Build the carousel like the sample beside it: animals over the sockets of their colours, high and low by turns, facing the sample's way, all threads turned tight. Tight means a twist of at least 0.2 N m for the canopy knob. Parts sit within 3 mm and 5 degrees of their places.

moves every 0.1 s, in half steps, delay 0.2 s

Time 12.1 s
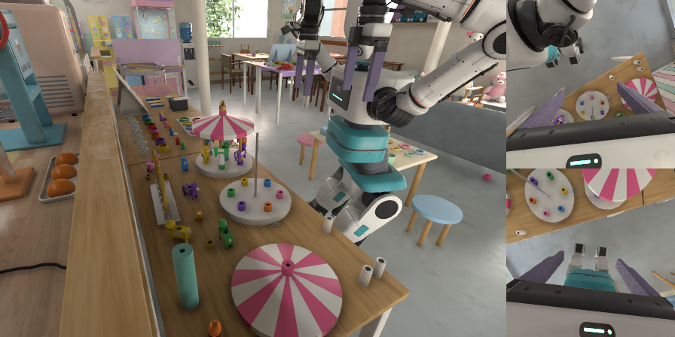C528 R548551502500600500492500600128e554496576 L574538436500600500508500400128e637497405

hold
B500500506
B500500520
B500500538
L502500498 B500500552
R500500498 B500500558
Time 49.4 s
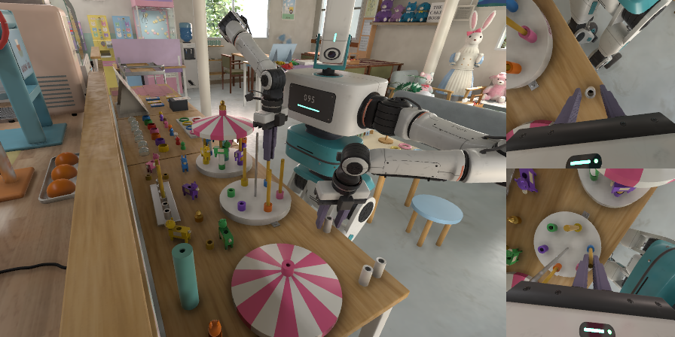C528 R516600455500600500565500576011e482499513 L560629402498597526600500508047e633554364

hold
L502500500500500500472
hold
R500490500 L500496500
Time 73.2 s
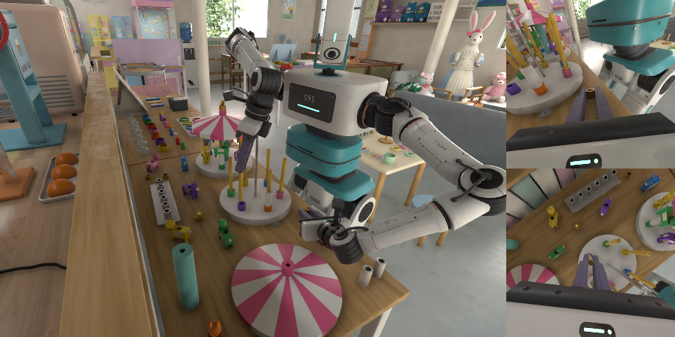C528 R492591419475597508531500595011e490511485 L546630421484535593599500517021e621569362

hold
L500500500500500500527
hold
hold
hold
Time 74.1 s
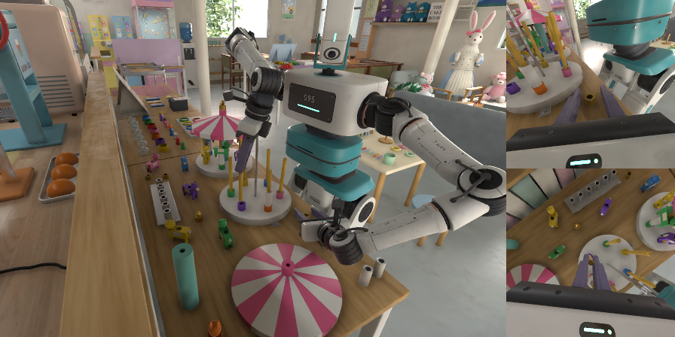C528 R492592419475597508531500595011e490511485 L546631421484534593599500517048e621569362

R500518500e498506498 L502496498484500497500
R500522500e496508497 L500496498474500496500
R500526500e497508495 L499498496468500495500
R500522500e496508497 L501498496464500494500
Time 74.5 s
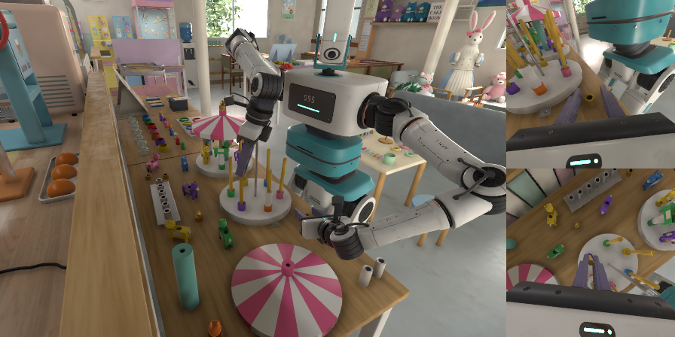C528 R493596419475597508531500595011e490512484 L546630421485542589599500517048e623566361

R500516500e498506498 L501500496464500494500
R500508500e498504500 L501502494464500494500
R500504500e500500502 L501502494464500494500
L501504494464500494500
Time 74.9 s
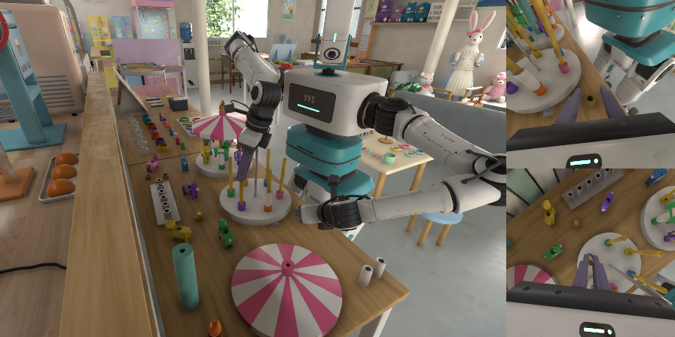C528 R493599419475597508531500595011e490513483 L546630420487565575599500517048e625560361

L501504494464500494500
L501504494465500492500
L501504494465500492500e463480492
L501504494464500494500
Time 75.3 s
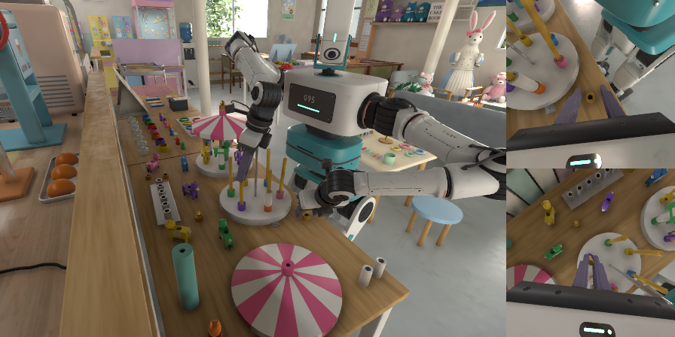C528 R493599419475596508531500595011e490513483 L546631419490583555599500517048e622557360

L501504494466500494500
L501504494476500496500
L499502496484500497500
L500500498492500499500
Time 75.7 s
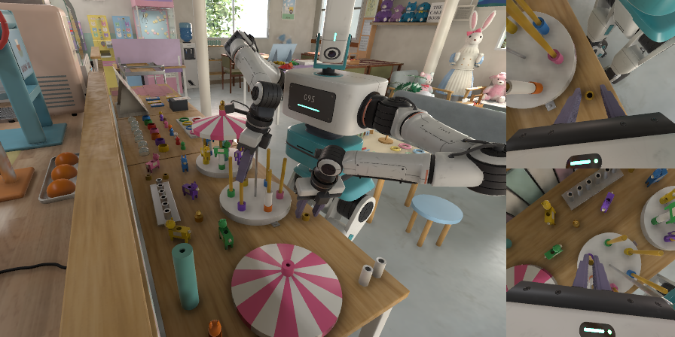C528 R493599419475596508531500595011e490513483 L546632418495595532599500516048e613554359

hold
hold
L498500500500500500500
hold
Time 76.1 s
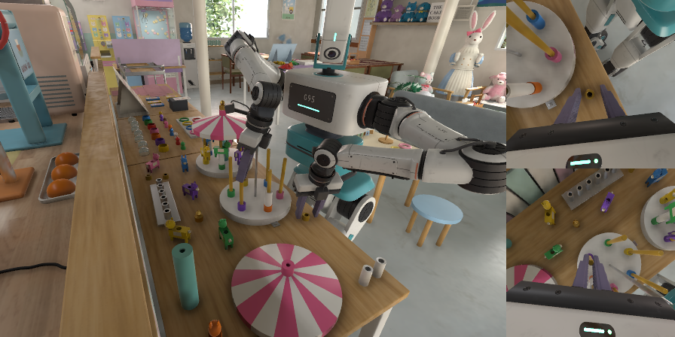C528 R493599419475596508531500595011e490513483 L546632417495596527599500516048e612554359

hold
L499500496
L495500491
hold
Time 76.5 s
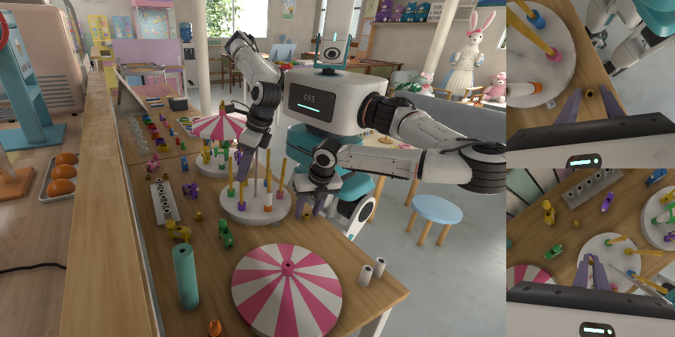C528 R493599419475596508531500595011e490513483 L546632417495596527599500516048e612554359

R500504500500500498514 L498500498500500500460
L500500500500500500460
L500500500500500500460
hold
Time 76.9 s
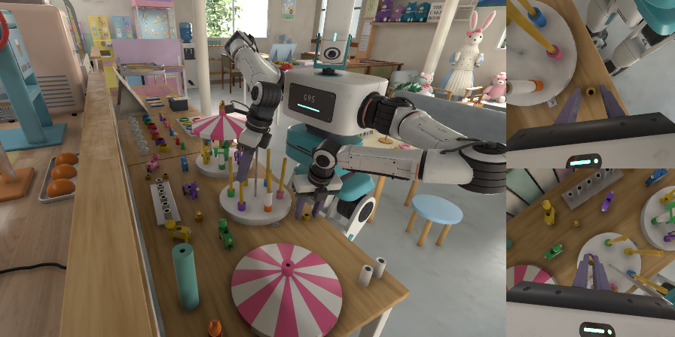C528 R493599419476597509531499595011e490513483 L546632416495596527599500517048e612554359

L500500500500500500460
L500500500500500500479
R500498500
R500486500 L500494500
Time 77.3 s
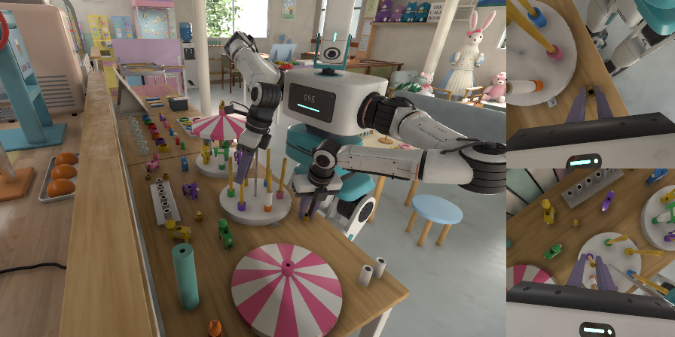C528 R493600419476597509531499595025e490513483 L546632416495596527599500517021e612554359

R500470500 L500486500
R500448500 L500472500
R498436502 L500458502
R488442508 L497442506500502500500
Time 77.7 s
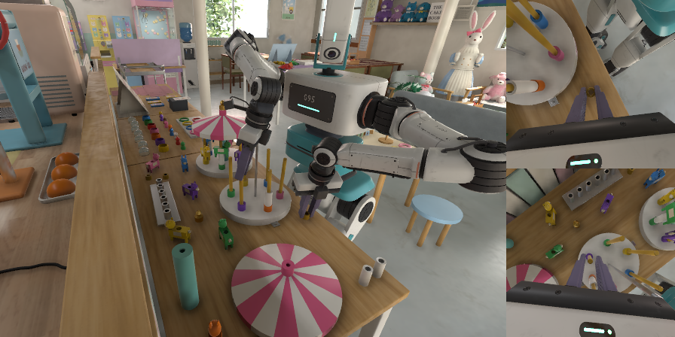C528 R493594419476597508531499595025e490511484 L546628416495596527599500517020e612552359

R475460518500502500522 L492430509
R454478533498504498500 L487422514500504498500e478462500
R434494546499504496500 L485420520500504498500
R417506559499508496500e451498565 L479422527500504500500
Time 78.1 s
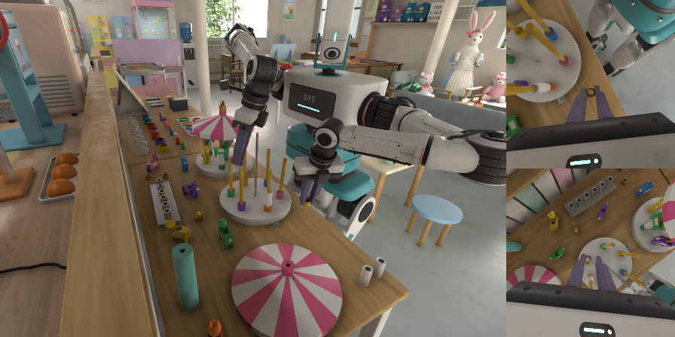C528 R488584423477597508532500595025e487507491 L544614418496596527599500515020e610547359

R410516566497512493500e447504572 L477424531500504500500
R405524569497514491500e447514574 L474428534500506500500
R405530569497516491500e449522573 L467432539502506500500
R408530568497516491500e454526569 L467436541
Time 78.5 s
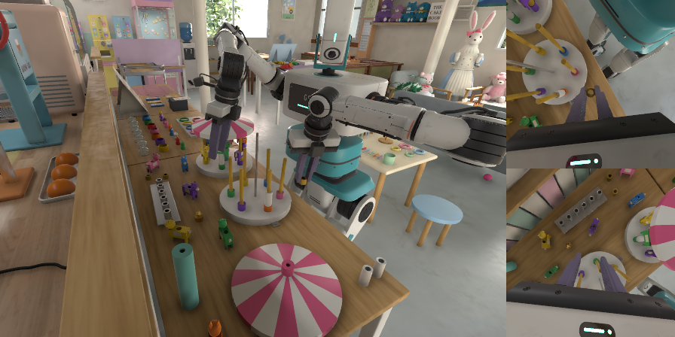C528 R468587437482598508539500592047e476509506 L539597424497596527599500512020e601538360

R408532566495516491500e461528566 L469442541500504500500
R408536566495516491500 L471454538
R408538566495514493500 L472466532
R410542564495514493500 L478480525
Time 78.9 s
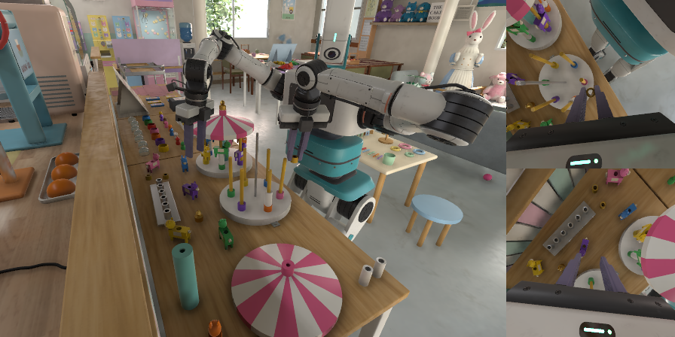C528 R448594452490599506550500586047e467515521 L532584433498596527600500509020e588529364

R413546562495516493500 L484494522502502500500
R415552561495516493500 L487508516
R417560557495514493500e478558535 L492516509
R427570551497510495500 L497516504
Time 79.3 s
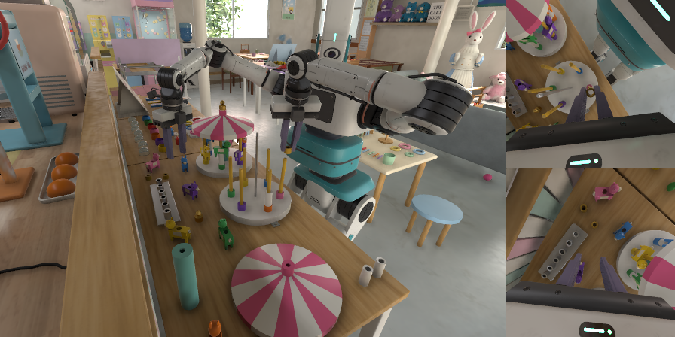C528 R429604465497600503560500580047e461525531 L529582438498596527600500508020e582528366

R440576543496508497500 L500512500
R461568528
R477558514500502500500 L500502500
R491540505
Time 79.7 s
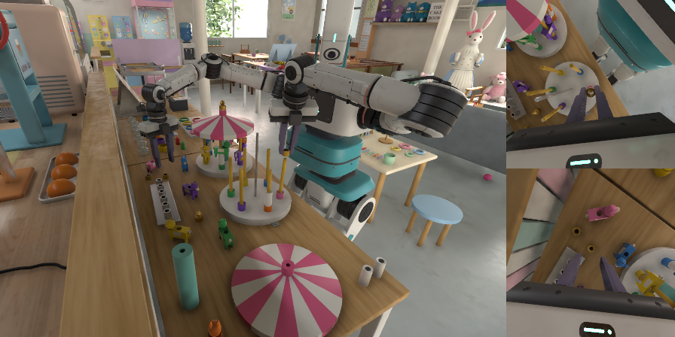C528 R416620475500600500564500576047e458536535 L528585438498596528600500508020e582529366

R498524502
hold
R500502500
hold
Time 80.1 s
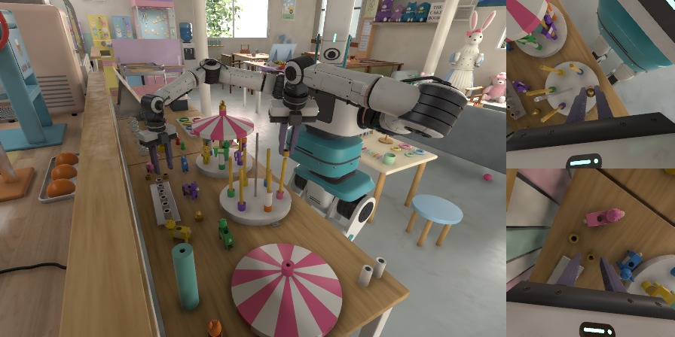C528 R415626476500600501565499576047e457539534 L528585438498596528600500508020e582529366

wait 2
L500508502
R500502500 L500516502
R502504500 L500518502
R502506500 L500518500
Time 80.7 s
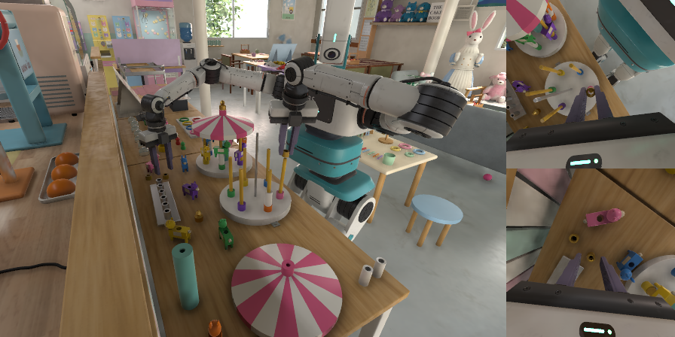C528 R415626475500600501565499576047e457539534 L528587439498596528600500508020e581529366

R502510500 L500524500
R502512500 L498534500e501508496
R502512500 L498548498
R502512500 L497558495
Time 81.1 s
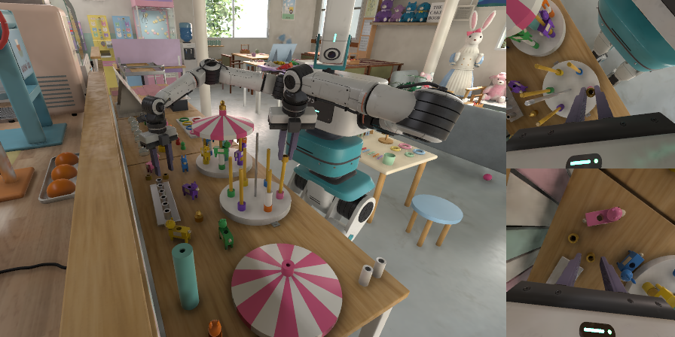C528 R415628475500600501565499576047e457540534 L528592439498596528600500508020e581531365

R500512500 L494562497
R500512500 L494562497
R500510500 L496562497
R500506498 L497560495
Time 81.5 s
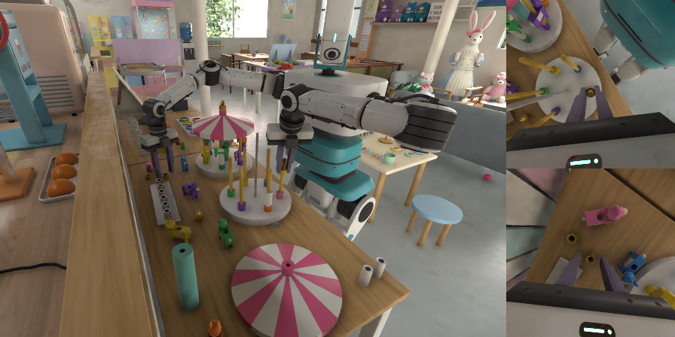C528 R415631476500600501565499576047e457541534 L527605438498596528600500508020e579538364

R500504498 L496554497
R500504500 L496546497e496518497
R500504502 L498532500e498510498
R500504502 L500520500e498506500
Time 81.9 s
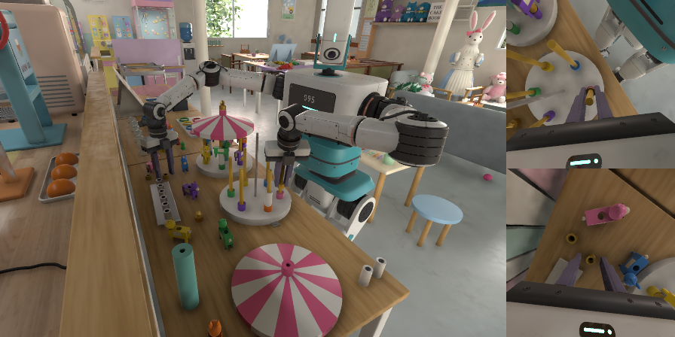C528 R415632475500600501565499576047e456542534 L526617437498596528600500508020e578544363

R500502500 L500508500
hold
hold
hold
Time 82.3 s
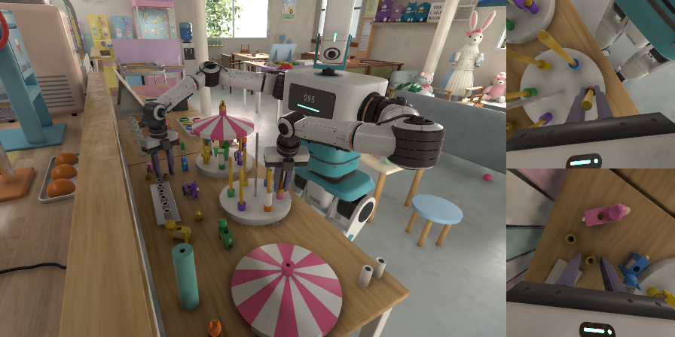C528 R415632475500600501565499576047e456542534 L526620437498596528600500508020e578544363

hold
hold
R500500500500500500460 L500500500500500500516
R500500500500500500460
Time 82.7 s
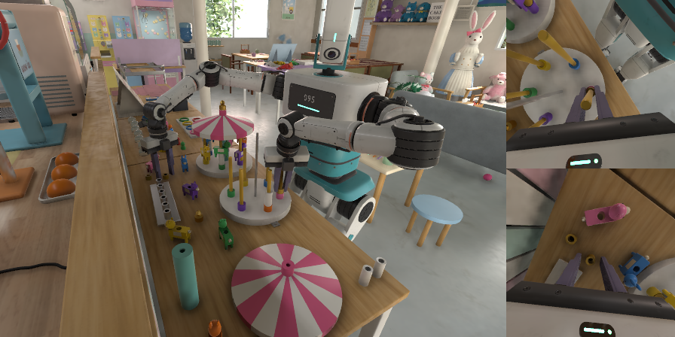C528 R415632475500600501565499576047e456542534 L526620437498596528600500508020e578544363

R500500500500500500460
hold
hold
R500500500500500500470
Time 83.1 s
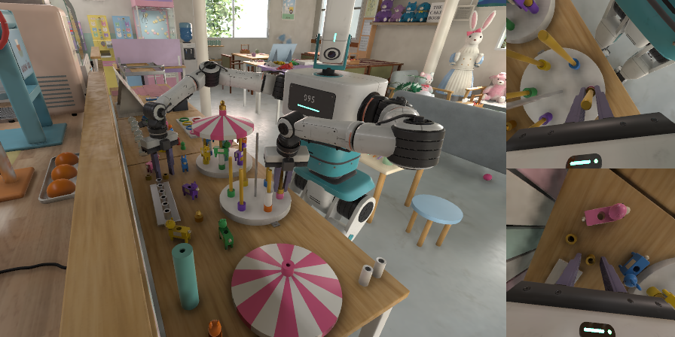C528 R415632475500600501565499576030e456542534 L526620437498596528600500508037e578544363

hold
hold
hold
R500494500 L500488500
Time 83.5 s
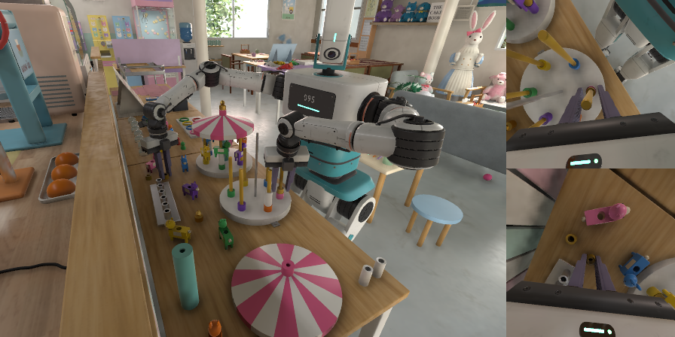C528 R415632475500600501565499576020e456542534 L526620437498596528600500508036e578544363

R500486500 L500472500
R506472499 L500446500
R512460498 L500420500
R525452494 L500398500
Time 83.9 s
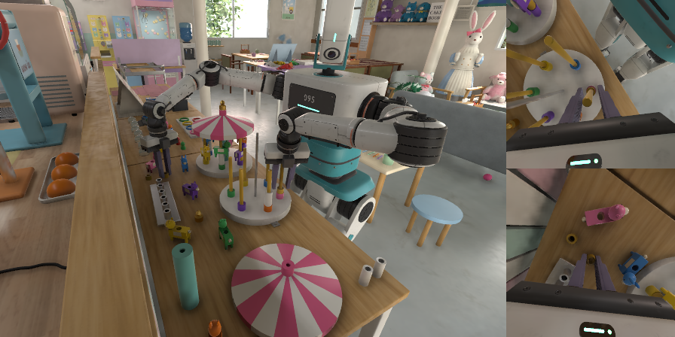C528 R416629475500600501565499576020e457540534 L526614437498596528600500508036e579542364

R540448490e510462516 L500390500e511446510
R555446487 L500404500e511450510
R563444484 L503424496500500500511
R570448483 L511450484
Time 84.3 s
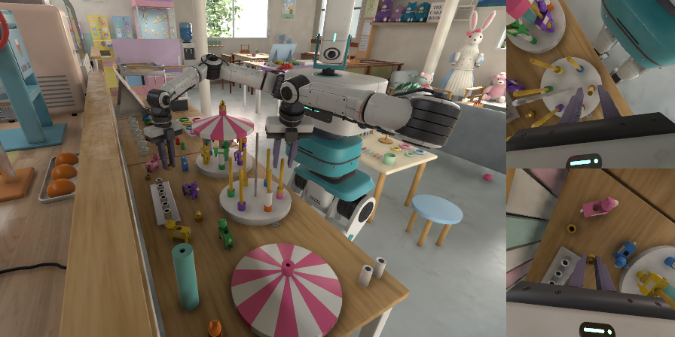C528 R424618473500600500565500576020e458533538 L526592437497596528600501508036e581531365

R572450482 L518470464500502500500
R574452480 L532490441500506498500
R576452480 L544502420500512498500
R576456480 L552514407500516500500
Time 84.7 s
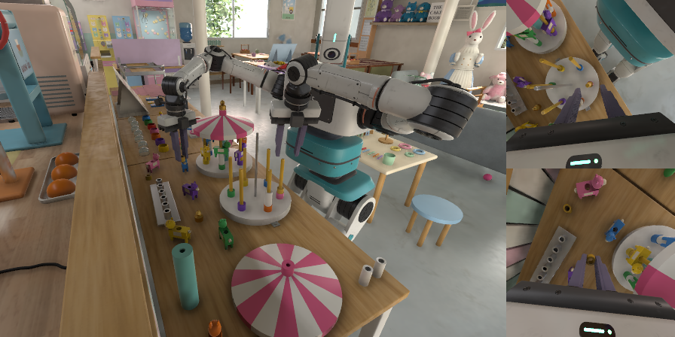C528 R439607469499600500565500576020e461526540 L530584430498596528600500506047e589531363

R576456480e515466494 L555524402498520500500e588536482
R576458480e515464492 L555530400498522500500e585534492
R578458481e516468490 L555532400498522500500e580534497
R578460481e514470486 L555534400498522500500e573532502
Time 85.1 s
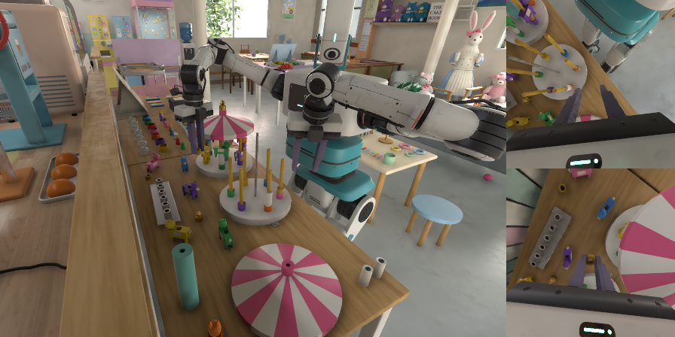C528 R456597465499600500565500576020e464519539 L542588409501596528600501492047e608539360

R578460481e517468483 L555536400496522499500
R578462481 L555540402496522497500
R578464481 L553542401498522498500
R576470480 L553544401498522500500
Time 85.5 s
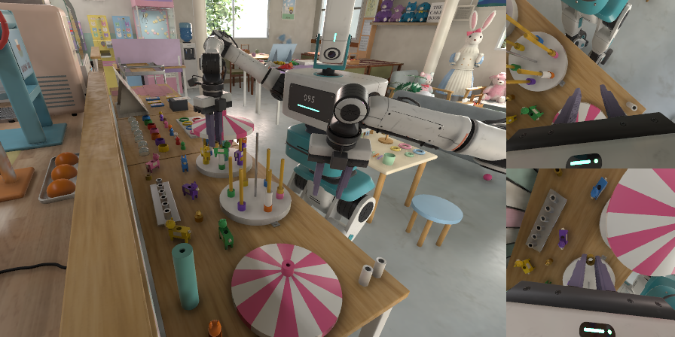C528 R473588461500600501565500576020e468512535 L554596387506596527597501476047e623546361

R574476482 L553546403496522499500
R561486484 L548550407496518499500
R549496488 L545554414496514499500
R534506491 L535554435498510500500
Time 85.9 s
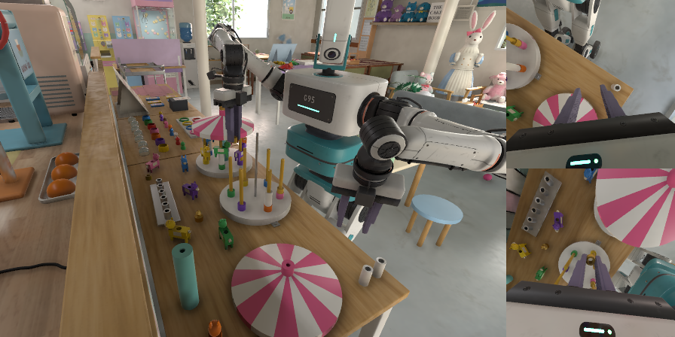C528 R489583457499600501565500576020e471507529 L565606367510596525592501461047e632551363

R523512494 L521548457
R511514498 L510534475
R504512499e502496498 L504522488
hold
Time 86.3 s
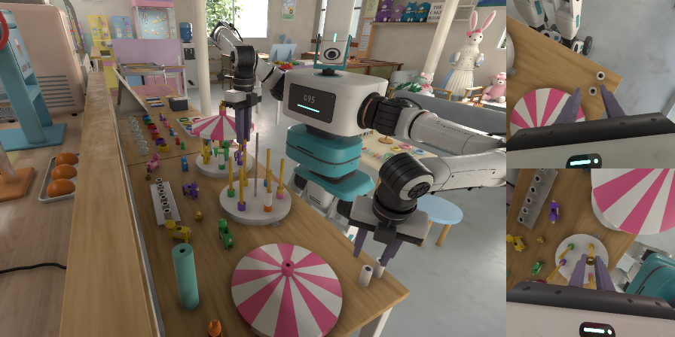C528 R494585456500600501565499576020e472506527 L571616356511596524590500457047e635553364

hold
hold
hold
hold
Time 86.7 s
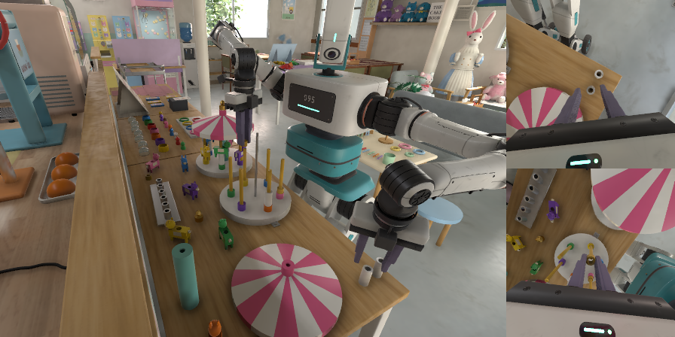C528 R494586456500600501565499576020e473505526 L571617356511596524590500457047e635553364

R502508500 L500502500
R504516501 L500506500
R504518501 L500510500
R502516500 L500514500
R500522500 L500518498
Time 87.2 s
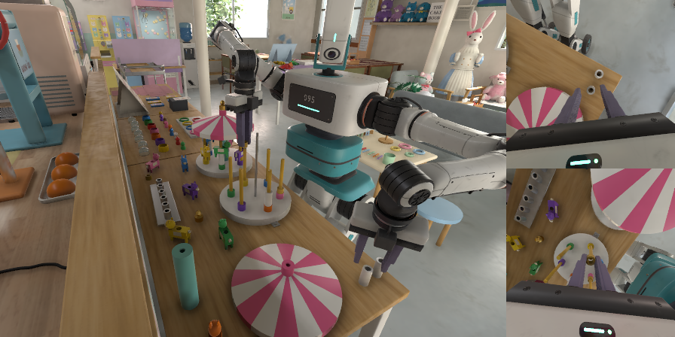C528 R495588456500600501565499576020e472506526 L571618356511596524590500457047e635553364

R500532500 L500520498
R500546500 L500522500
R500558500 L500524500
R500564500 L500522500
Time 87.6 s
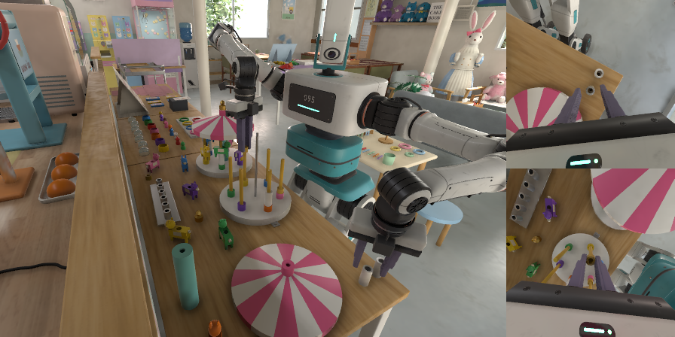C528 R495594456500600501565499576020e471509524 L571622356511596524590500457047e635554364

R500564500e493516481 L500520500
R500562500 L500516500
R500560500 L500514500
R500556502 L500512500
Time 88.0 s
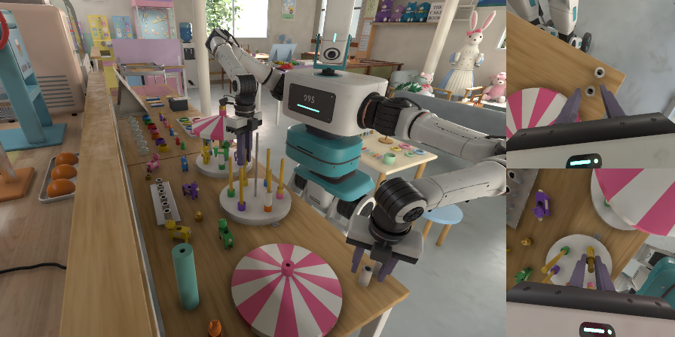C528 R495608456500600501565499576020e468513520 L571626356511596524590500457047e634554364

R500548500 L500508500
R500534500 L500504500
R500520500 L500504500
hold
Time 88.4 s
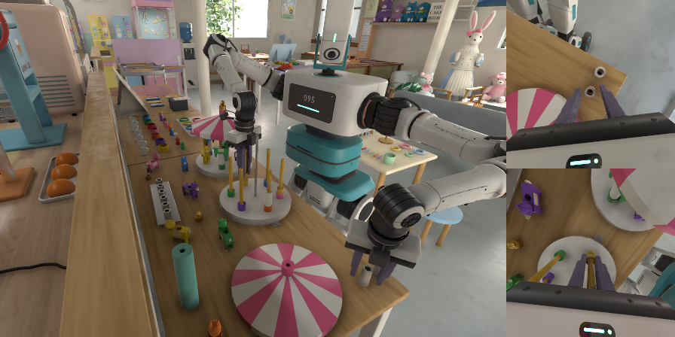C528 R495619456500600501565499576020e467517516 L571629356511596524590500457047e634555364

R500502500
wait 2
R500502500500500500516 L500500500500500500460
L500500498500500500460
L500500498500500500460
hold
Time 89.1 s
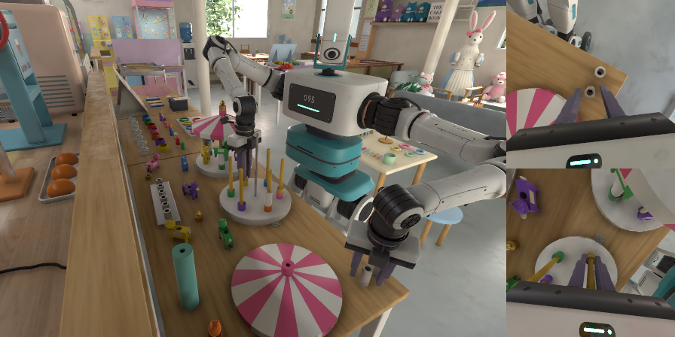C528 R495620456500600501565499576020e467518516 L571629356511596524590500457047e634555364

hold
L500500500500500500475
hold
hold
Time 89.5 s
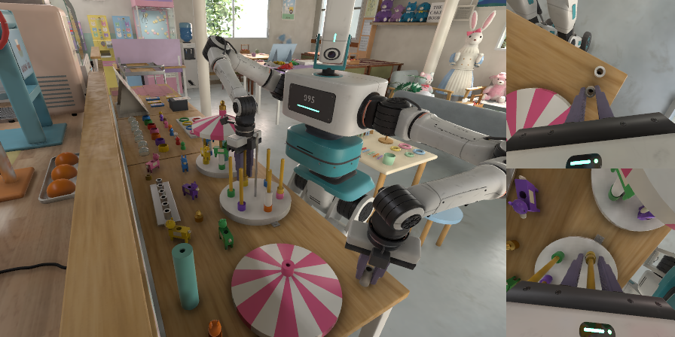C528 R495621456500600501565499576036e466518516 L571629356511596524590500457021e634555364

R500492500 L500492502
R500480500 L500482502
R500460500 L494466509500502500500
R500434500e512468524 L488452522500504500500e496486499
R498410500 L477442543500508500500
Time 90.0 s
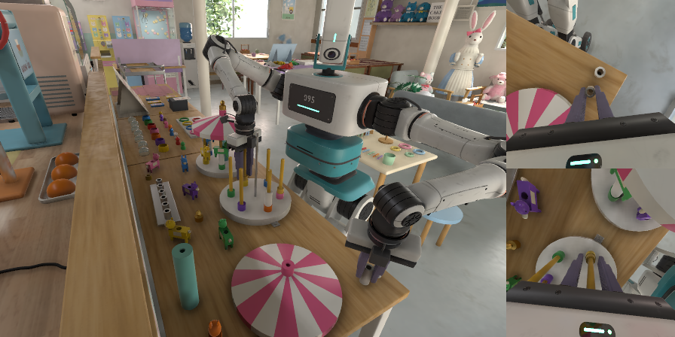C528 R495618456500600501565499576036e467516518 L571626356511596524590500457021e634554364

R500394500 L467438561500514500500
R500398500 L462440573500522500500
R500414500 L459442576502530500500
R489438502500500500503e513480516 L459446578502534498500
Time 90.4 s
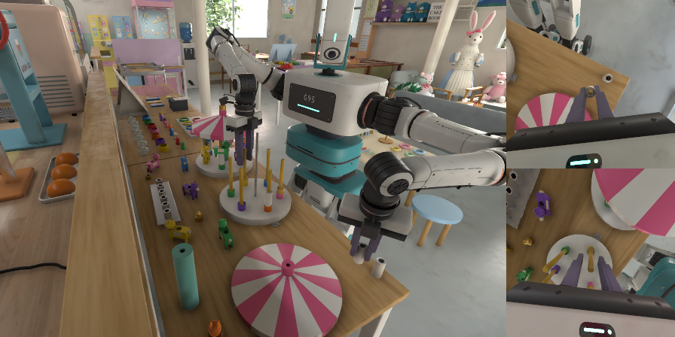C528 R495598456500600500565500576036e470508524 L565614366513597522586500450021e630551363

R475462504 L459450578502536498500
R452482508502498502511 L459452578502536500500e431472488
R429498512504494503500 L457454578502536500500e422466493
R410512517503490505500 L457454578502536500500
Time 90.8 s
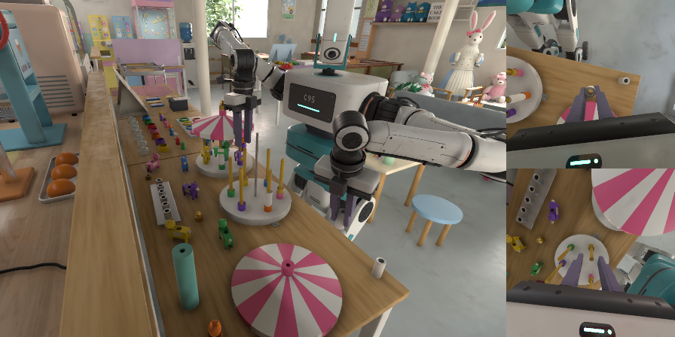C528 R491586457500600500564500577042e472506529 L556602383519597518571500429021e616546359

R395524519505486507500 L457456578502536500500
R391530520505482507500 L457456578500536500500e409462511
R391532520505480509500 L456456580502536500500e409444523
R391536520504480511500 L456458580502536500500e412442532
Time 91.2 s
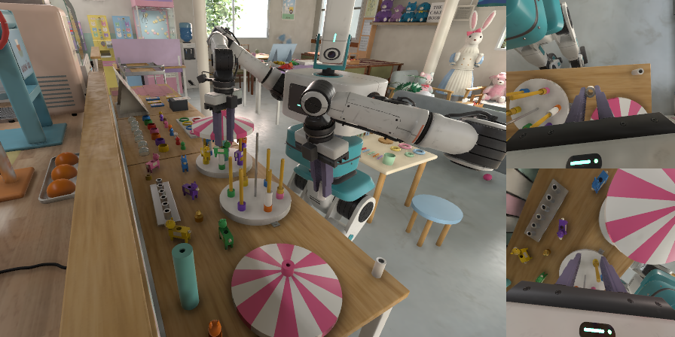C528 R471589460496600503558500582047e467513533 L547592400523597512549500413021e596538360

R391538518504480511500 L456460580502536500500e414444540
R391540518504480511500 L454462580502536500500e417444549
R391540518504480511500 L454462580500536500500e418452555
R393542519504480511500 L454466582500534500500e419460561
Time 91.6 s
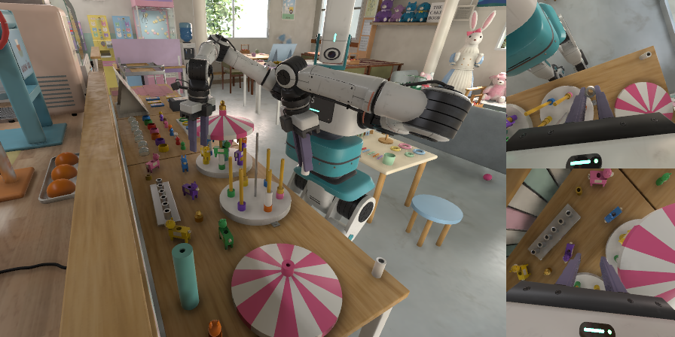C528 R448597465490599505545500589047e463520535 L537583418526596506523500403021e576526369

R393544519504480511500 L454470583502534500500e427454571
R394546517502480511500 L451476585502532502500e433460576
R396548515502480511500 L451482587502528502500e432476578
R400552514500482510500 L456496580502520500500e439492571
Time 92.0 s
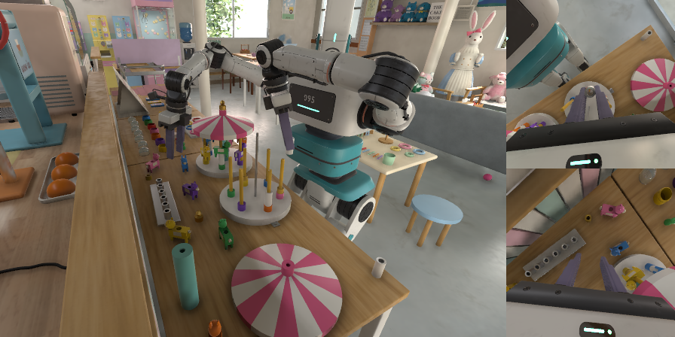C528 R424606469482598507531499595047e460527534 L527576436527596499496500400021e559516385

R407556513501486508500 L463510565502512500500
R423554511501492506500 L472524546500506502500
R448548506499496504500 L483534530500504502500
R471536501 L491534515
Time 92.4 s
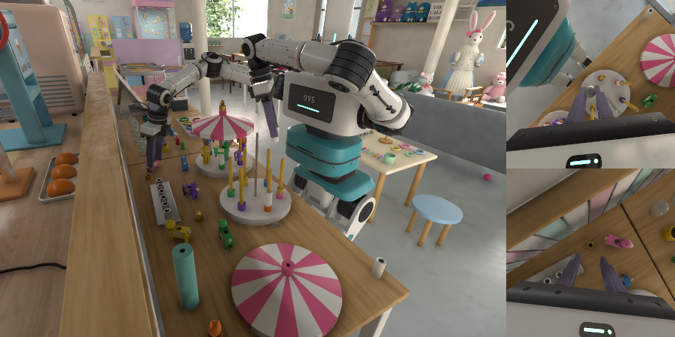C528 R403618473476597506519499598047e458536530 L518576452526596495483500402021e548516398

R488524498 L497524506
R496512497 L500514502
R498504498500500502500
hold
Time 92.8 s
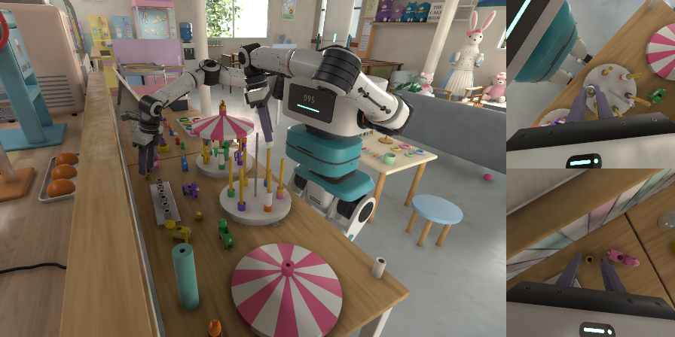C528 R398625473475597505518499598047e457540529 L517582455526597495482500402021e546518399

hold
hold
hold
L497506504
R502502500 L495514505500500498500
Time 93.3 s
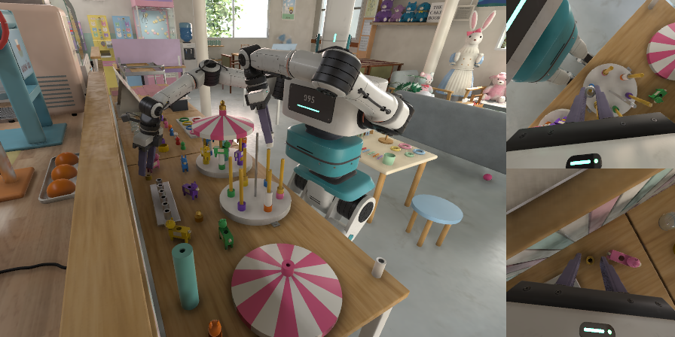C528 R398625473475597505518500598047e457540529 L517582455526597495482500402021e546519399

R502506500 L495518503
R502508500 L498518502
R502510500 L500522500
R502512500 L502530500
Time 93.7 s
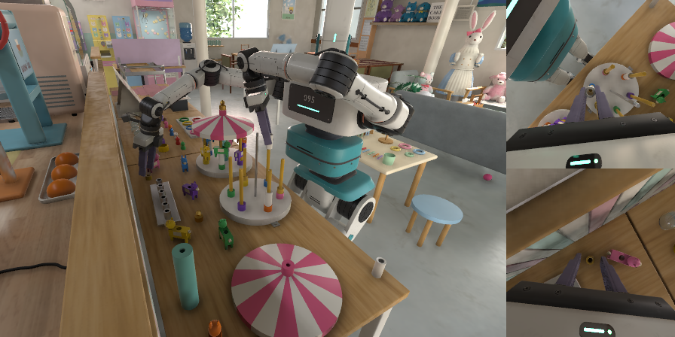C528 R398626473475597505518500598047e457540529 L516585455527596495482500402021e544520399

R502514500 L500544500e497512495
R500514500 L500558498
R500514500 L502564498
R500512500 L502564498
